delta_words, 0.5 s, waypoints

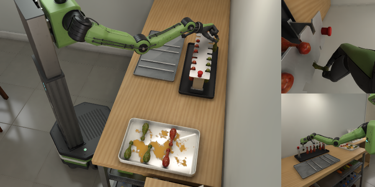R 437 1035 1359, 73 57 -38, 49 -4 87, 4, tips 17 34 124, 16 61 125, 7 45 63, -10 43 56. Base. Camera 1200, -1 74 67, 100 1 0

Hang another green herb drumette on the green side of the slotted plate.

R left 32 down 16 away 7 ccw 1 close 4t501520493i503480492m500500501r500500500 B500500500
